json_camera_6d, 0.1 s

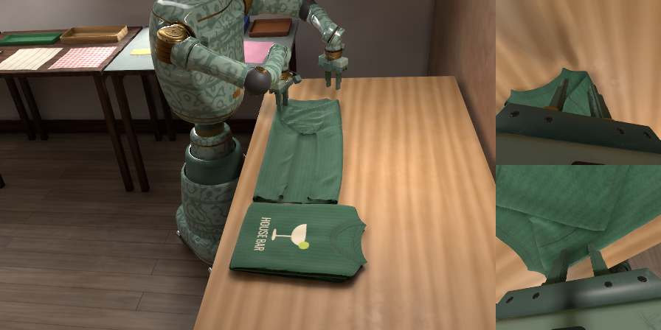R 137 -235 2016, 10 82 56, -53 52 -67, 36. L 343 -322 2062, 9 83 55, 71 34 -62, 36. Base. Camera 993, -10 -82 -56
{"right": {"position": [0.137, -0.235, 2.016], "rotation": [0.845, 0.227, -0.484, -0.525, 0.519, -0.675], "gripper": 0.036}, "left": {"position": [0.343, -0.322, 2.062], "rotation": [0.702, -0.450, 0.552, 0.706, 0.338, -0.622], "gripper": 0.036}, "base": [0.000, 0.000, 0.000]}

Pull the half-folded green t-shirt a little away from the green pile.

{"right": {"position": [0.134, -0.249, 2.023], "rotation": [0.876, 0.197, -0.440, -0.473, 0.528, -0.705], "gripper": 0.036}, "left": {"position": [0.344, -0.319, 2.062], "rotation": [0.794, -0.396, 0.461, 0.600, 0.394, -0.696], "gripper": 0.036}, "base": [0.000, 0.000, 0.000]}
